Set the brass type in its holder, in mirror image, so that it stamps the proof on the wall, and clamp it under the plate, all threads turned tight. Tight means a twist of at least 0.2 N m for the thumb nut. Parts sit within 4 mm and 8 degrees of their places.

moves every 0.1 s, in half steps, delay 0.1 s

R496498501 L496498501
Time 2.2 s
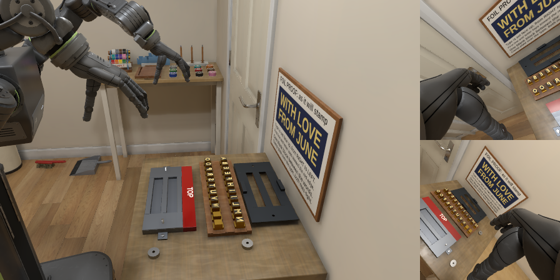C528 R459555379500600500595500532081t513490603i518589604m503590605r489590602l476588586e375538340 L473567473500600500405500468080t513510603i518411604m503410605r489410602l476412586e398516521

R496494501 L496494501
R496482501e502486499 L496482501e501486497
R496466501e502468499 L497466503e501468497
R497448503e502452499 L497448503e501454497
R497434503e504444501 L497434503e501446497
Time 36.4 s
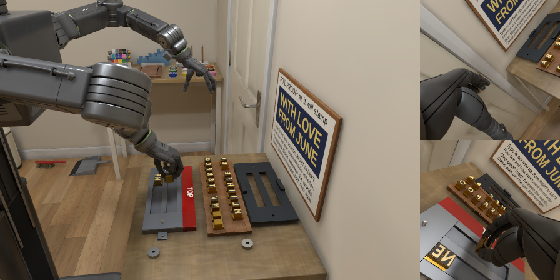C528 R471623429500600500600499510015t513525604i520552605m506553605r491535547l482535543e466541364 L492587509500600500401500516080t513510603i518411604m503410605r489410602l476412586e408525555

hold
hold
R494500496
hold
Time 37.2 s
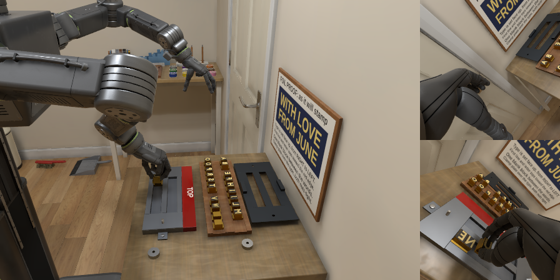C528 R464626431500600500600500510015t513525604i520552605m506553605r491535547l482536543e467541371 L492587509500600500401500516080t513510603i518411604m503410605r489410602l476412586e408526555

R498528500
R498526498e498518512
R500520498
R498512500
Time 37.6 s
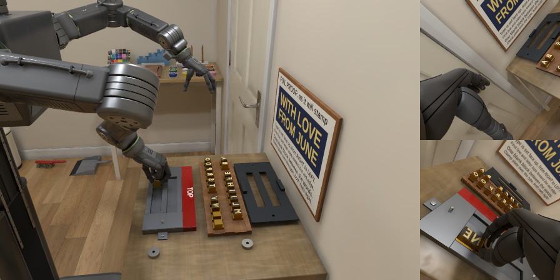C528 R464630431500600500600500505015t513525604i520552605m506553605r491535547l482536543e467545373 L492587510500600500401500516080t513510603i518411604m503410605r489410602l476412586e408526555

R498506502
hold
hold
hold
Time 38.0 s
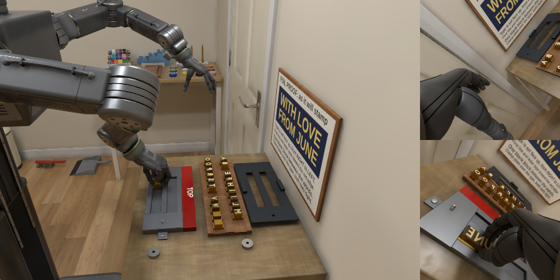C528 R464632432500600500600500505015t513525604i520552605m506553605r491535547l482536543e467546374 L492587510500600500401500516080t513510603i518411604m503410605r489410602l476412586e408525555

Rt501510497i499495498m499495498
Rt501500500i500499500m500499500
Rt500499500i500501500m500501500
Rt500499500i500502500m500502500
Rt500499500i500503500m500503500
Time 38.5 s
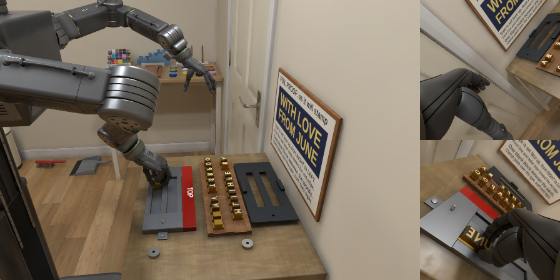C528 R464632432500600500600500505018t512523604i520553605m506554605r491535547l482536543e467546374 L492587509500600500401500516080t513510603i518411604m503410605r489410602l476412586e408525555

Rt500498500i500503500m500503500
Rt500494500i500507500m500506500r500500502l500498502
Rr500499503l500499502
Rm500504500r500499506l500499503
hold
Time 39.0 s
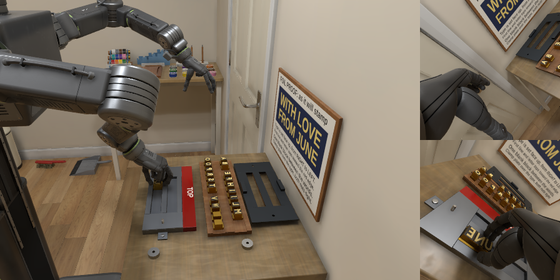C528 R464632432500600500600500505029t512519604i520560605m506560605r491535548l481534544e467546374 L492587510500600500401500516080t513510603i518411604m503410605r489410602l476412586e408525555

Rl501498503
Rr500500502l501498503
R498496498r500500502l501499503
R498490498
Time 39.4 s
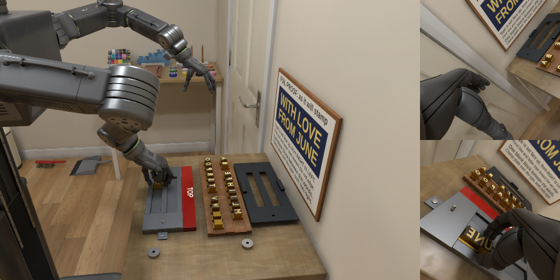C528 R464632432500600500600500505032t512517604i520561605m506562605r491534553l482533548e467546374 L492587510500600500401500516080t513510603i518411604m503410605r489410602l476412586e408525555

R498482498r500500501e502480506
R498470498l500500501e504462510
R510466494e504448508
R532466486e502446490
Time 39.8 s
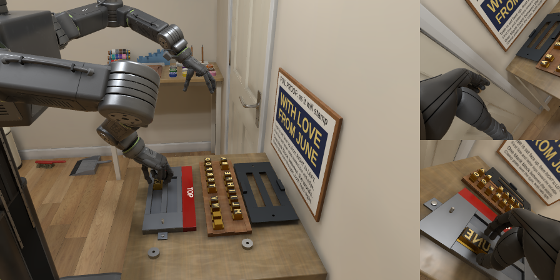C528 R464630432500600500600500505032t512517604i520561605m506562605r491534555l482533549e467543375 L492587509500600500401500516080t513510603i518411604m503410605r489410602l476412586e408525555

R564474476e498456464
R594484464e494470440
R616492456500498500500
R628496452e488502422
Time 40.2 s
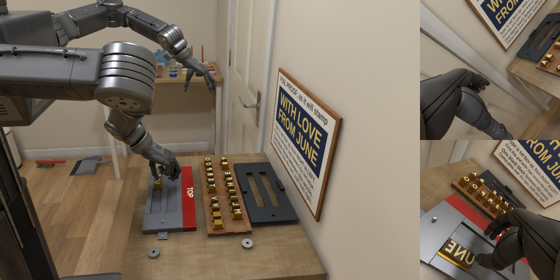C528 R472626429500600500600500505032t512517604i520561605m506562605r491534555l482533550e467536371 L492587510500600500401500516080t513510603i518411604m503410605r489410602l476412586e408526555

R634496450500496498500e482522420 Le504498498
R634498450e482528430
R634498448e484530446
R634498448500498498500e486530460
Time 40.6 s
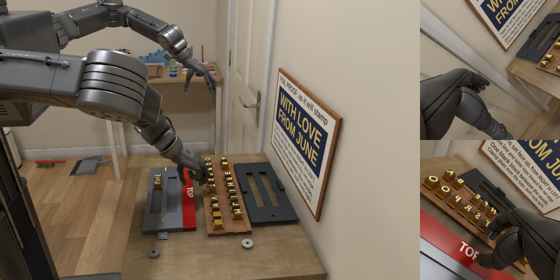C528 R493625422499600500600501507032t512517604i520561605m506562605r491534555l482533550e465537359 L492587509500600500401500516080t513510603i518411604m503410605r489410602l476412586e408525555

R624500452e494522484
R606502458500498498500
R576502470
R544500482
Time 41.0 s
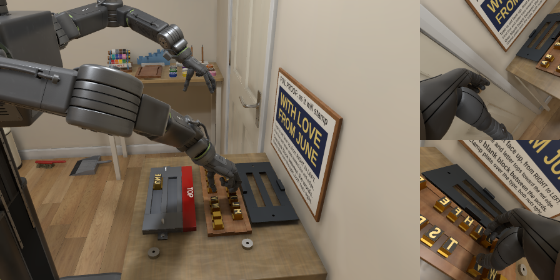C528 R514625415499600500600501508032t512517604i520561605m506562605r491534555l482533550e464540354 L492587509500600500401500516080t513510603i518411604m503410605r489410602l476412586e408525555

R518500492
hold
hold
hold
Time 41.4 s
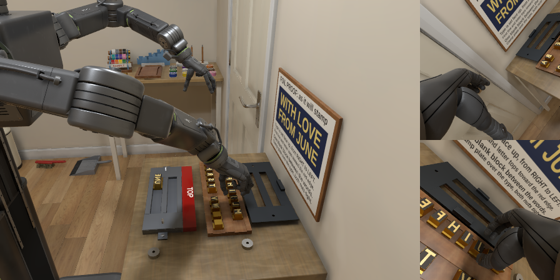C528 R519626413500600500600500508032t512517604i520561605m506562605r491534555l482533550e464541355 L492587509500600500401500516080t513510603i518411604m503410605r489410602l476412586e408525555

R498516502500498500500t500503500i500497500m500497500
R498532504t500505500i500495500m500495500
R498534502500496500500i500495500m500495500
R496526500t500504500i500495500m500495500
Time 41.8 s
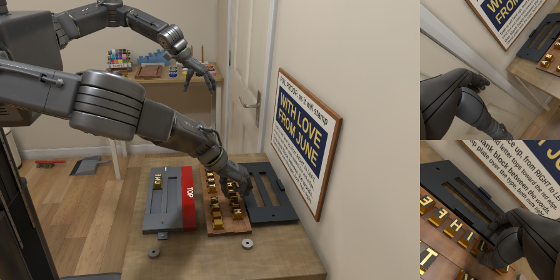C528 R519629413500600500600500509026t512520604i520558605m506558605r491534555l482533550e464542356 L492587509500600500401500516080t513510603i518411604m503410605r489410602l476412586e408525555

Rt500504500i500495500m500495500
R496506498502500500500t500504500i500495500m500495500
Rt500504500i500495500m500495500
Ri499498499m500498499
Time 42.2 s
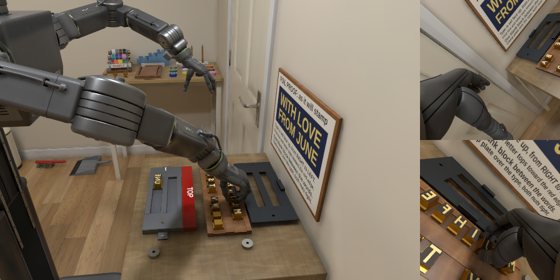C528 R519631413500600500599500510018t512523605i520553606m506553606r491534555l482533550e464545356 L492587509500600500401500516080t513510603i518411604m503410605r489410602l476412586e408525555

Rt501511497i499495498m499495497r500500499l500500499
Rt502519494i498492497m499492496r500500497l501500498
Rt502521492i499491497m499491496
R498498500i498489497m500490496l501501498
R498492500r500500498l501500498
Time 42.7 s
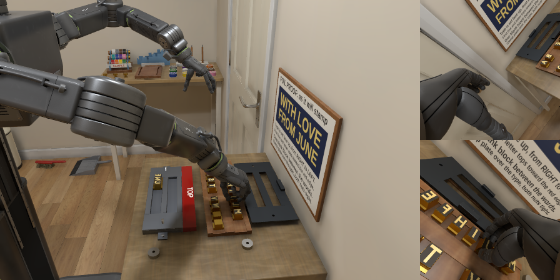C528 R519631413500600500599500510015t512525604i520552605m505553605r491534553l482533548e464545356 L492587509500600500401500516080t513510603i518411604m503410605r489410602l476412586e408525555

R498484500r500500498
R498470498i499489496m499489496r500500498l500500498
R494458498e502470496
R476456504r500500498l500500498
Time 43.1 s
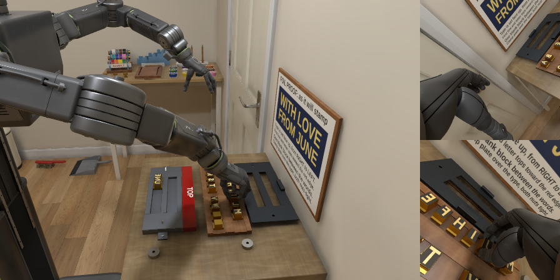C528 R519629413500600500599500510015t512525604i520552606m506552605r491534551l483533546e464544356 L492587509500600500401500516080t513510603i518411604m503410605r489410602l476412586e408525555

R450460510
R418472518
R390486524t503521493r500501498l500501499e494496484
R374494528e496504490
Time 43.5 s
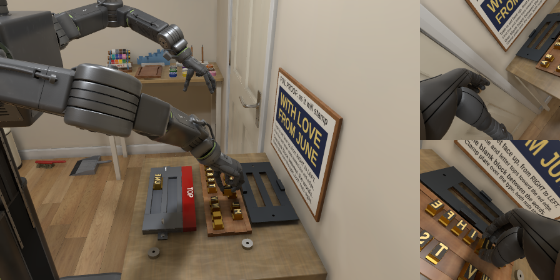C528 R513623415500600500600500510015t512524604i520551605m506552605r492534549l482533544e463540353 L492587509500600500401500516080t513510603i518411604m503410605r489410602l476412586e408526555

R366498530e500508502
R364500530e502514508
R362500532e506516520
R362498532
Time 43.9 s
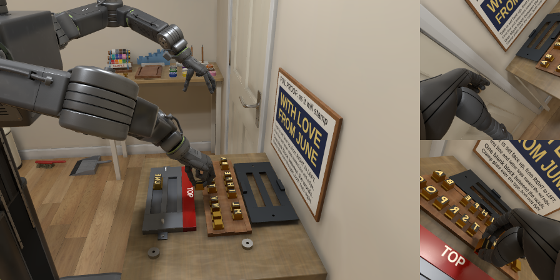C528 R496623419501600500600499510015t512524604i520551605m506552605r492535548l482534543e463540352 L492587509500600500401500516080t513510603i518411604m503410605r489410602l476412586e408525555

R366500530
R380510526e514520550
R404518520e516508562
R438518514e514500550
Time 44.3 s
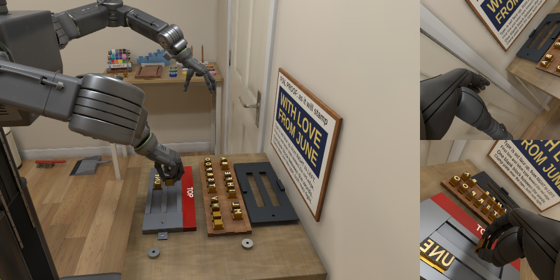C528 R472623425501600500600499510015t512524604i520551605m506552605r492535548l482534543e464544356 L492587509500600500401500516080t513510603i518411604m503410605r489410602l476412586e408525555

R466510506e508496532
Re502500514
hold
hold
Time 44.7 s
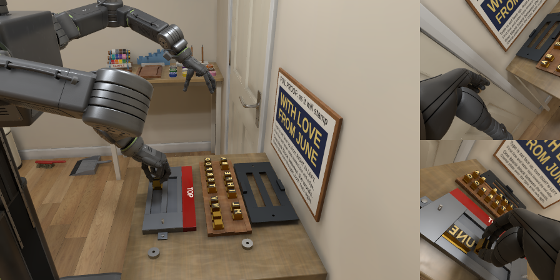C528 R465625427500600500599500510015t512524604i520551605m506552605r492535548l482534543e466544363 L492587510500600500401500516080t513510603i518411604m503410605r489410602l476412586e408525555

hold
R498510500498504500500e504498518
R500522500498508498500e506500530
R500528500e506500536
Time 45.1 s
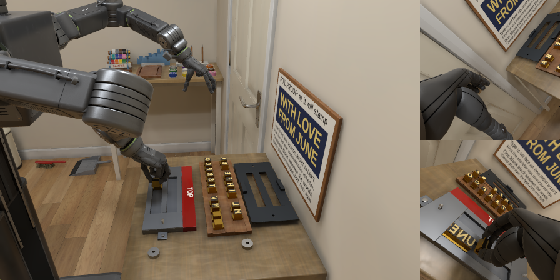C528 R464626426500600500600500510015t512524604i520551605m506552605r492535548l482534543e466544363 L492587509500600500401500516080t513510603i518411604m503410605r489410602l476412586e408525555

R500528502
R498526500500502500500
R498520498
R498514498
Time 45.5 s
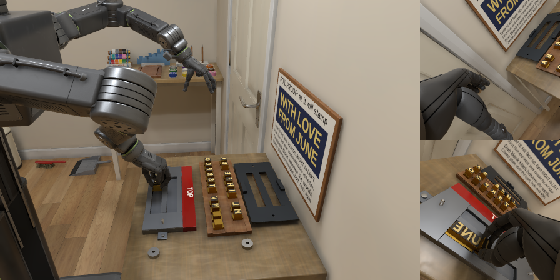C528 R465630427501600499600499507015t512524604i520551605m506552605r492535548l482534543e467545368 L492587510500600500401500516080t513510603i518411604m503410605r489410602l476412586e408525555

R498506502
hold
hold
hold
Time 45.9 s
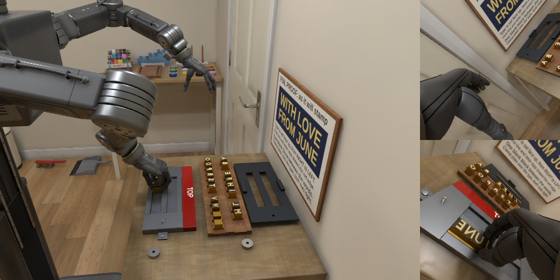C528 R465632427501600499600499506015t512524604i520551605m506552605r492535548l482534543e466547369 L492587509500600500401500516080t513510603i518411604m503410605r489410602l476412586e408525555

Rt502516495i498493498m499492497r500501499l500501500
Rt501506499i499498499m500497499r500501500
Rt500499500i500501500m500501500r500499500l500499500
Rt500499500i501501500m500501500r500499500l500499500
Rt500499500i501502500m500502500
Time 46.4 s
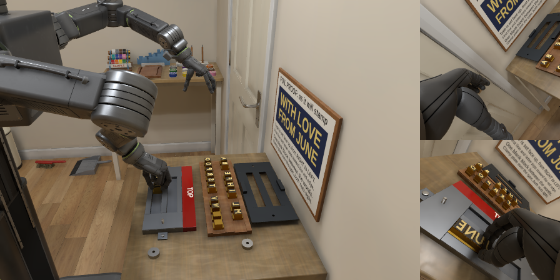C528 R465632427501600499600499506016t512523605i520552605m506552606r492535547l482535543e467547369 L492587509500600500401500516080t513510603i518411604m503410605r489410602l476412586e408525555

Rt501498500i500502500m500502500
R498500498t501495500i500506500m500507500r500500501l501500501
Rt501494500i500508500m500508500r500500503l501500503
Rt500496500i500506500r500499506
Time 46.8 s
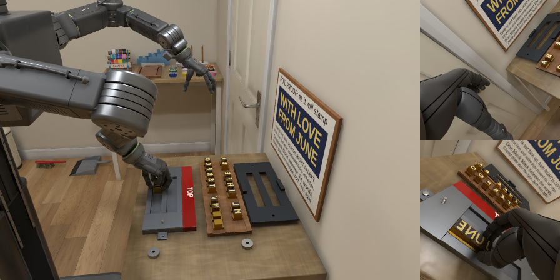C528 R465632427501600499600499506025t512519605i520557605m506558606r492534548l482534544e466547369 L492587510500600500401500516080t513510603i518411604m503410605r489410602l476412586e408525555

Rm500503500l500499505
hold
Rr500500503l500500503
R498498498
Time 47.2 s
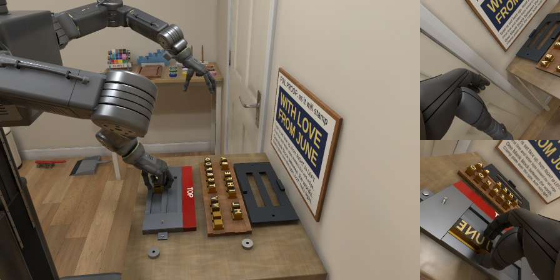C528 R465632427501600499600499506033t512516605i520561605m506562606r492533554l482533549e466547369 L492587510500600500401500516080t513510603i518411604m503410605r489410602l476412586e408525555

R498492498
R498486498t500501500
R498476498
R500468496e502474494
R516466486e500464484
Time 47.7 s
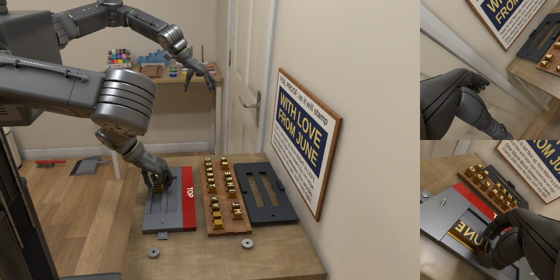C528 R465631427501600499600499506032t512517605i520561605m506562606r492533555l482533550e467546368 L492587510500600500401500516080t513510603i518411604m503410605r489410602l476412586e408525555

R536468472e498454464
R562478452e492454442
R580488438e486460430
R594494430502498500500e478474416
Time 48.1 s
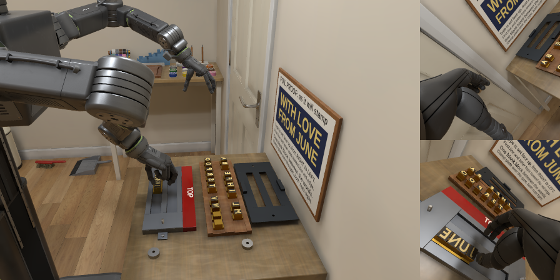C528 R470626424501600499600499506032t512517605i520561605m506562606r492533555l482533550e466539364 L492587510500600500401500516080t513510603i518411604m503410605r489410602l476412586e408525555

R600496426e466500402
R600498424e458524396
R600500422500498500500e454536402
R602500420e458534422
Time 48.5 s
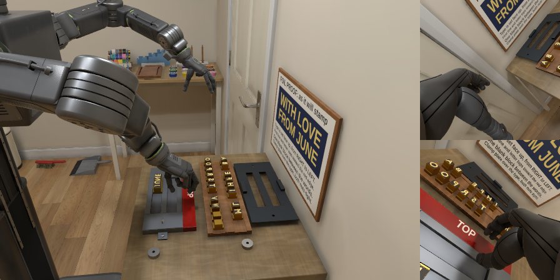C528 R485625413500600500600500507032t512517605i520561605m506562606r492533555l482533550e462538349 L492587509500600500401500516080t513510603i518411604m503410605r489410602l476412586e408525555

R600500422
R588500432500498498500
R572500446
R546500466
